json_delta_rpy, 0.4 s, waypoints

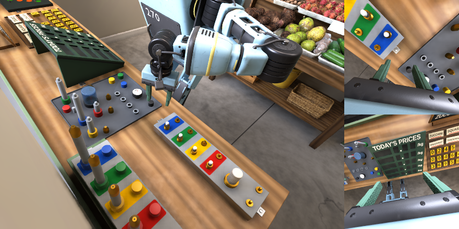R 438 -193 373, 0 0 -100, 0 -100 0, 110. L 381 314 92, 0 1 -100, 52 -85 -1, 58. Base. Camera 739 676 575, -53 -43 -73, -72 68 12

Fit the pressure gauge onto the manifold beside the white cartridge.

{"right": {"position": {"x": -0.1, "y": 0.0, "z": 1.1}, "rotation": {"roll": 0.1, "pitch": -0.1, "yaw": 0.0}}, "left": {"position": {"x": -5.4, "y": -122.7, "z": -33.8}, "rotation": {"roll": 0.0, "pitch": 0.3, "yaw": 5.3}}, "base": {"forward": 0.0, "left": 0.2, "turn_left": 0.0}}
